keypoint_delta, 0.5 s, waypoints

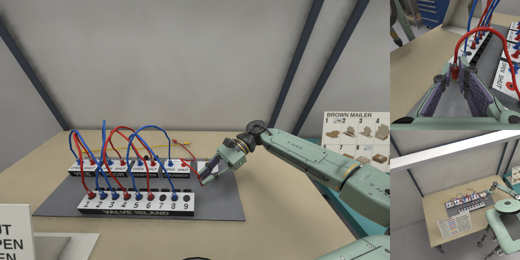R 32 389 281, -78 43 -45, -50 0 86, 14. Base. Camera 516, 0 57 82, 100 0 0

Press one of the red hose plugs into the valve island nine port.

R465541466462457535481457514 B500500500
